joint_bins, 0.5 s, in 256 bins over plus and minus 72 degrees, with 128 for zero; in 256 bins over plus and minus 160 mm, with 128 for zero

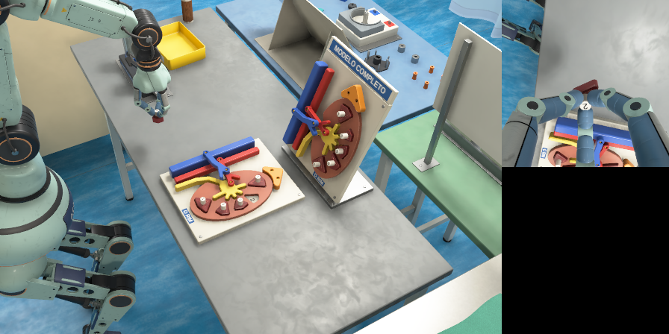R joints -10 -10 120 -2 58 8, 322 56 130, 0 0 -100, 100 6 0, 7, tips 0 -11 146, 10 5 146, -11 6 146. Torso joints 135. Base. Camera 344 -1094 1104, 14 67 -73, 98 -20 0

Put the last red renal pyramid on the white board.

158 145 107 135 131 36 0 128 128 128 128 128 128 128 128 128 128 128 128 128
